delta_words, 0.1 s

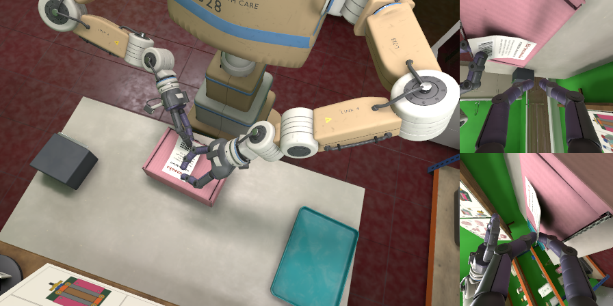R -66 745 319, 37 39 -84, 21 85 48, 0, tips 0 -5 146, 0 7 146. L -66 688 215, -74 67 -7, 9 0 -100, 8, tips 0 13 146, 0 -12 146. Base. Camera 854, 6 93 36, 100 -6 0

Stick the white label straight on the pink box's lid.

R left 1 down 9 near 1 tipaway 7 tipright 3t500508496i500488494 L right 0 open 1t500500500i500500500
